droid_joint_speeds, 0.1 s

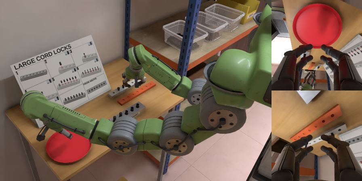R joints -19 15 24 81 103 138 93, 593 -129 89, 29 -32 -90, 73 69 0, 22, tips 18 -19 147, 18 19 146, -18 19 146, -18 -19 146. L joints 23 35 23 50 143 154 -74, 607 303 104, 3 -45 -89, 100 7 0, 21, tips 18 19 146, 18 -19 146, -18 -18 146, -18 19 147. Torso joints 675. Base. Camera -24 780 943, 42 -64 -64, -81 -58 4

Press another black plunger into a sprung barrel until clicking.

[0.16, 0.25, -0.09, -0.30, -0.28, 0.14, 0.36, 0.83, 0.000, 0.000, 0.000, 0.000, 0.000, 0.000, 0.000, 0.000, 0.000, 0.000, 0.000, 0.000, 0.00, 0.00, 0.00, 0.00, 0.00, 0.00, 0.00, 0.83, 0.000, 0.000, 0.000, 0.000, 0.000, 0.000, 0.000, 0.000, 0.000, 0.000, 0.000, 0.000, 0.000, 0.000, 0.000, 0.00]
